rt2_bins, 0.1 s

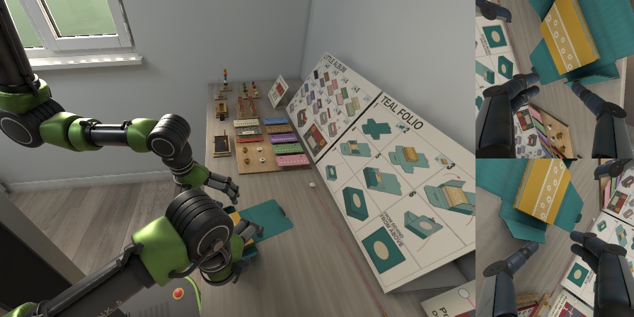R 396 -91 868, 60 38 -70, 52 49 70, 49, tips 0 -34 145, 12 32 146, -12 33 147. L 387 58 866, 63 -32 -71, -57 43 -70, 49, tips 0 35 146, 12 -31 146, -12 -31 146. Base. Camera 295 -342 1346, 24 74 -63, 94 -33 -3

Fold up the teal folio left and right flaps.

0 128 131 127 128 128 128 158 128 128 128 128 128 128 128 128 128 128 126 127 128 128 128 156 128 128 128 128 128 128 128 128 128 128 128 128
